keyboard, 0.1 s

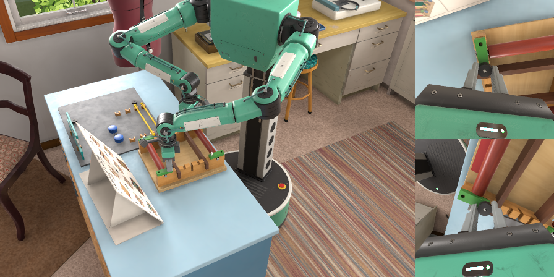R -75 1155 1465, 0 100 0, -49 0 -87, 27. L -150 1156 1187, 0 100 0, -11 0 99, 25. Base. Camera 1267, 0 65 76, 100 0 0

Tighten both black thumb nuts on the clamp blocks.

R> e12 x7 L> e12 x8
